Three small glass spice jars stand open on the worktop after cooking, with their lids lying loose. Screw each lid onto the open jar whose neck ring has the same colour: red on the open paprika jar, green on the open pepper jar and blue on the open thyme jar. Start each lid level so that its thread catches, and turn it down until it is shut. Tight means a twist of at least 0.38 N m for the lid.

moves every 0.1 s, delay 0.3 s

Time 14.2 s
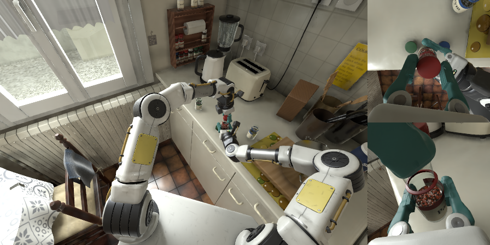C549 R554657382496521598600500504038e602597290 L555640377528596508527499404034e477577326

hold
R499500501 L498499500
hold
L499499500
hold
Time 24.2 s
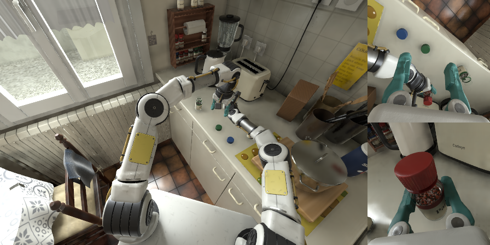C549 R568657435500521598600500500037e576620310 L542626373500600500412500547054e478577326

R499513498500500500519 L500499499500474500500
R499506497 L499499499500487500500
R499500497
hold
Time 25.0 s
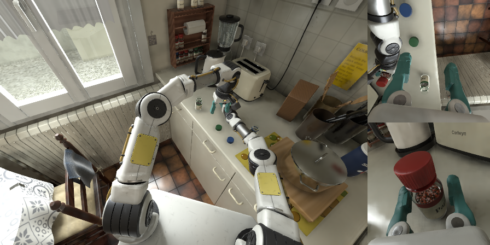C549 R569664435500521598600500500056e571628310 L542626374500600500401500487054e479576325

hold
hold
R499497497
R499497496
hold
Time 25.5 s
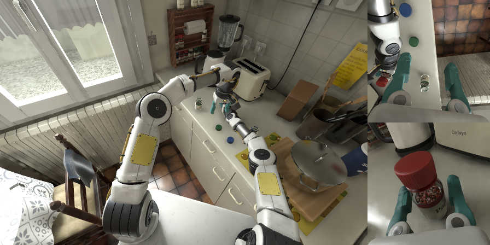C549 R569665435500521598600500500056e571628310 L542626374500600500401500487054e479576325

hold
hold
R499488490 L499486499
R499478480e531464494 L499474499
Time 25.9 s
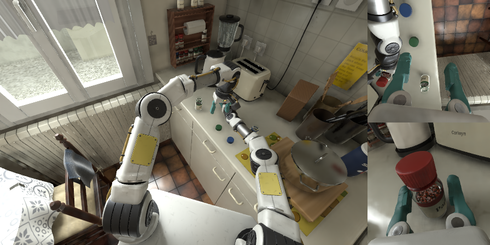C549 R568664435500521598600500500056e573627310 L542626374500600500401500488054e479576325

R501468469e540451487 L501472500
R501464467500499500500 L503484502500499500500
R503460477499495499500 L506510507500497500500
R505457493499491499500 L508534511500496500500
R508453509500487500500 L509549513500496500500
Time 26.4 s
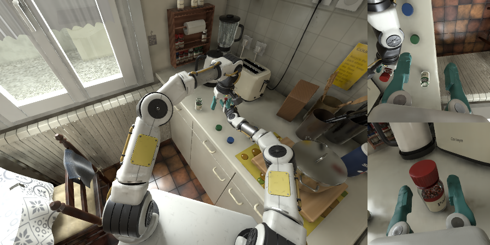C549 R568657429500520598600500500056e583615307 L542618374500600500401500487054e481575324

R509452518500485501500 L509551514500496500500
R511453521500484500500 L509552513501495499500
R511459519501485499500 L509551512501495499500
R509482513501489500500 L508549512501496499500
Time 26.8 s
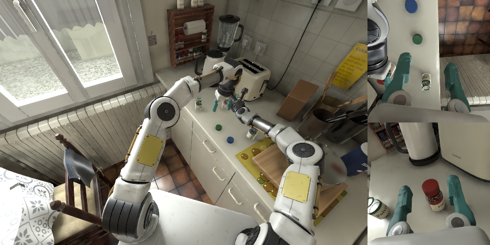C549 R570641425490521597600500510056e591604302 L545628378499600499401499483054e485581327

R505507507500493500500 L507546512501496500500
R502522502 L506538509501497500500
R500522499 L505527506501498500500
R499514498 L502514502
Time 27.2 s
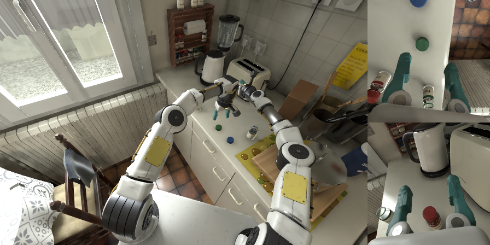C549 R575627433471521593595500530056e584613306 L549651384500600499403500476054e493597330

R498505498 L500505500
hold
hold
L498499498
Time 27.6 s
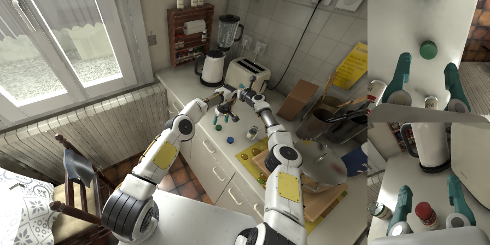C549 R575635434469521593595500532056e582617307 L551661387500600500404499474054e497603329

hold
hold
hold
hold
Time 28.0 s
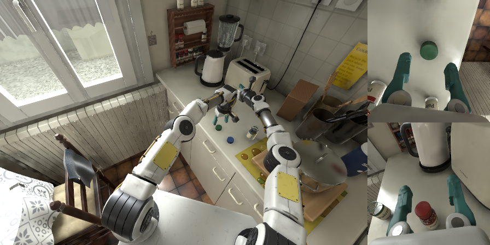C549 R575635434469521593595500531056e582617307 L551661387500600500403500474054e497603329

hold
L499498498
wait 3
L498508498
L498517498
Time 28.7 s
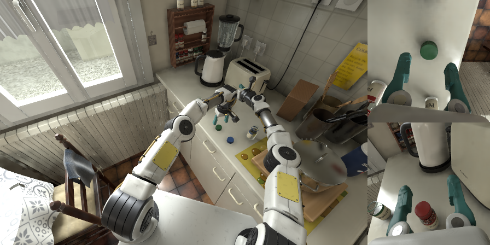C549 R575635434469521593595500531056e582617307 L551661387500600500404500474054e497603329

L498522498
L498521499
L498518499
L498514498
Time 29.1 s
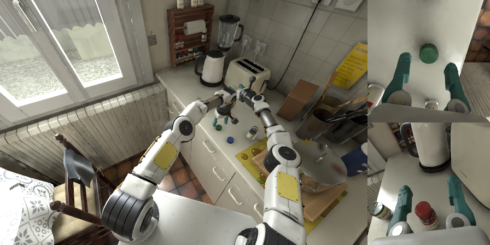C549 R575635434469521593595500531056e582617307 L551666387500600500403500474054e497606329

L499507498
L499502498
hold
L498499498500500500460
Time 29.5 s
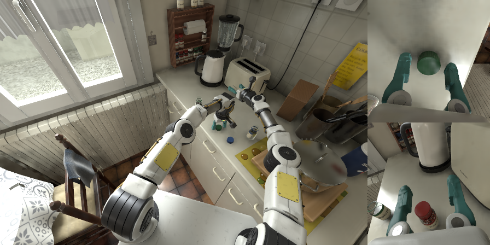C549 R575635434469521593595500531056e582617307 L551672387500600500404500474054e497609329

L498499499500500500460
L498499498500500500460
L498499498500500500460
L498498498500500499466
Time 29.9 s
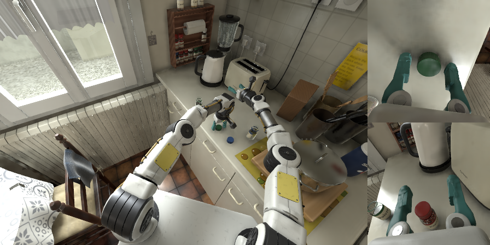C549 R575635434469521593595500531056e582617307 L551673387500600500404500474049e498609329

hold
hold
hold
hold
